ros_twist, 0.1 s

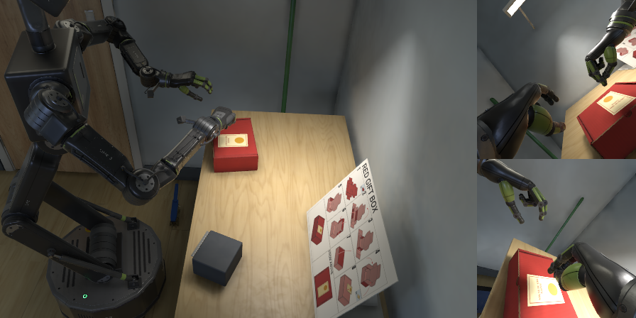R 556 0 934, 25 40 -88, 49 73 47, 0, tips 16 53 117, 25 47 124, 4 45 123, -10 43 57, -22 41 52. L 504 161 969, 71 -18 -68, -64 26 -73, 46, tips 11 -23 126, 21 -84 125, 4 -85 125, -10 -40 66, -21 -39 60. Base. Camera 348 -1225 1888, 16 73 -67, 98 -20 2

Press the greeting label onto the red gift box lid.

right_twist: {linear: {x: 0.000, y: 0.000, z: 0.000}, angular: {x: 0.00, y: 0.00, z: 0.00}}
right_gripper: {position: 0.000}
right_thumb: {thumb_x: 0.000, thumb_y: 0.000, thumb_z: 0.000}
right_index: {index_x: 0.000, index_y: 0.000, index_z: 0.000}
right_middle: {middle_x: 0.000, middle_y: 0.000, middle_z: 0.000}
right_ring: {ring_x: 0.000, ring_y: -0.009, ring_z: 0.010}
right_little: {little_x: 0.000, little_y: 0.000, little_z: 0.000}
left_twist: {linear: {x: 0.000, y: 0.000, z: 0.000}, angular: {x: 0.00, y: 0.00, z: 0.00}}
left_gripper: {position: 0.046}
left_thumb: {thumb_x: 0.000, thumb_y: 0.000, thumb_z: 0.000}
left_index: {index_x: 0.000, index_y: 0.000, index_z: 0.000}
left_middle: {middle_x: 0.000, middle_y: 0.000, middle_z: 0.000}
left_ring: {ring_x: 0.000, ring_y: 0.000, ring_z: 0.000}
left_little: {little_x: 0.000, little_y: 0.000, little_z: 0.000}
cmd_vel: {linear: {x: 0.000, y: 0.000}, angular: {z: 0.00}}
